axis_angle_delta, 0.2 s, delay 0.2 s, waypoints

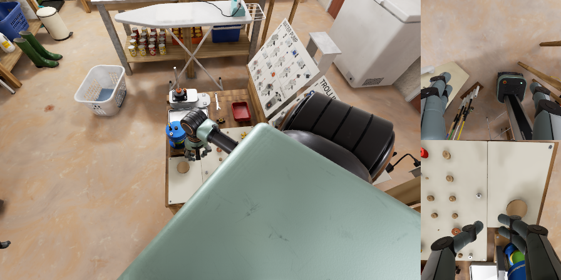R 398 -328 931, 0 0 -100, 63 77 0, 24, tips 0 -21 145, 12 20 147, -12 20 147. L 551 337 1086, 0 0 -100, 0 -100 0, 126, tips 0 75 145, 12 -74 147, -12 -74 147. Base. Head -50 57. Camera 98 -54 1674, 35 -42 -84, -76 -64 0

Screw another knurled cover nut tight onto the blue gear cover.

right position: -4.6 -0.2 -6.2; rotation: 0.01 0.11 -0.99 0.5; gripper: 2.4; thumb: 0.0 0.0 0.0; index: 0.0 0.0 0.0; middle: 0.0 0.0 0.0
left position: 0.1 0.0 -0.1
base: 0.0 0.0 0.0
